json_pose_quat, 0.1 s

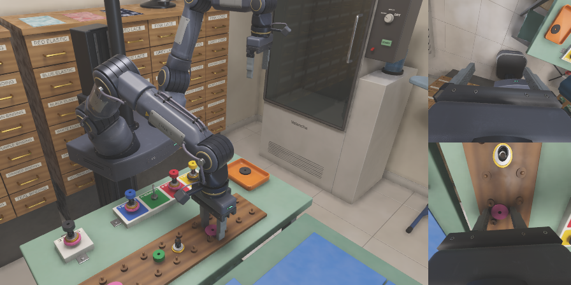R 604 -324 22, 0 0 -100, -97 26 0, 47. L 443 213 260, 0 0 -100, 0 -100 0, 110. Base. Camera 928 -832 624, -46 73 -50, 84 54 1
{"right": {"position": [0.604, -0.324, 0.022], "rotation": [0.001, 0.608, -0.794, 0.000], "gripper": 0.047}, "left": {"position": [0.443, 0.213, 0.260], "rotation": [0.001, -1.000, 0.000, 0.001], "gripper": 0.110}, "base": [0.000, 0.000, 0.000]}

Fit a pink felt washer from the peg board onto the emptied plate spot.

{"right": {"rotation": [0.000, 0.608, -0.794, 0.000], "gripper": 0.031}}
